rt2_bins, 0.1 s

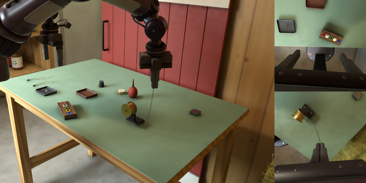R 512 -429 227, 11 4 -99, 75 -66 5, 0. L 362 33 237, 0 0 -100, 0 -100 0, 110. Camera -168 -995 573, 66 64 -39, 70 -71 4

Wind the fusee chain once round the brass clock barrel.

0 126 139 121 128 130 129 248 128 128 128 128 128 128 0
